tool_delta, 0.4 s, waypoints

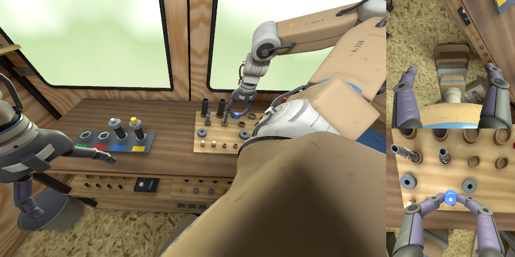R 204 382 470, 1 99 15, 100 -1 -4, 17, tips 0 -17 145, 0 16 146. L -254 288 115, 0 100 0, 62 0 79, 126, tips 0 75 146, 0 -74 147. Base. Head -52 45. Camera 541, 0 71 70, 100 0 0

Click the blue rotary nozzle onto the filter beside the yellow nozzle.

R469345444505499462486t500524489i500464480 L500500500500500500500 B500500500
